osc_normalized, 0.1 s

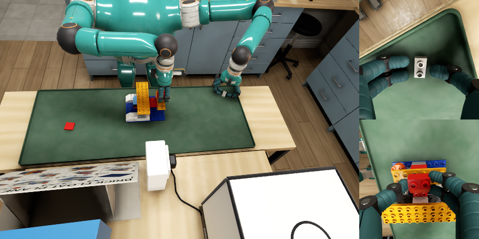R 480 67 104, -1 0 -100, 100 -1 -1, 27, tips 0 -22 145, 12 22 146, -12 22 146. L 416 373 4, 1 0 -100, 52 85 0, 26, tips 0 22 129, 12 -21 131, -12 -21 131. Base. Camera 1027 -29 778, -52 18 -83, 15 98 12

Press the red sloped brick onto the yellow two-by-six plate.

[0.000, 0.000, 0.000, 0.000, 0.000, 0.000, 0.82, 0.000, 0.000, 0.000, 0.000, 0.000, 0.000, 0.000, 0.000, 0.000, 0.000, 0.000, 0.000, 0.000, 0.000, 0.000, 0.53, 0.000, 0.000, 0.000, 0.000, 0.000, 0.000, 0.000, 0.000, 0.000, 0.000, 0.000, 0.000]
